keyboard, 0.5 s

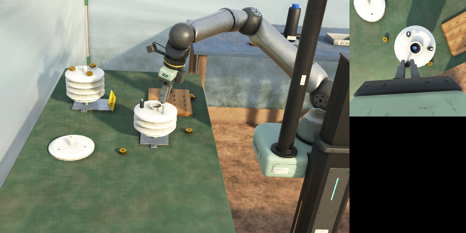R 1 592 1235, -19 98 8, 37 0 93, 13. Base. Camera 774, 3 47 88, 100 -6 0

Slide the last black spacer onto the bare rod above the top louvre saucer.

> d1 f6 s1 x13
